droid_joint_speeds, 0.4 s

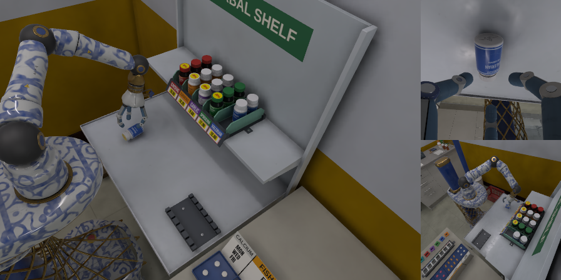R joints -66 71 -60 96 60 77 93, 414 204 833, -34 -8 -94, -28 -94 18, 58, tips 0 -37 147, 32 19 147, -32 19 147. Torso joints 569. Base. Camera 142 -658 1728, 42 50 -76, 81 -59 5

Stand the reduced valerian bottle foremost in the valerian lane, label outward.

[-0.02, 0.05, -0.01, -0.02, 0.07, 0.03, 0.06, 0.59, 0.000, 0.000, 0.000, 0.000, 0.000, 0.000, 0.000, 0.000, 0.000, 0.002, 0.000, 0.000, 0.000]
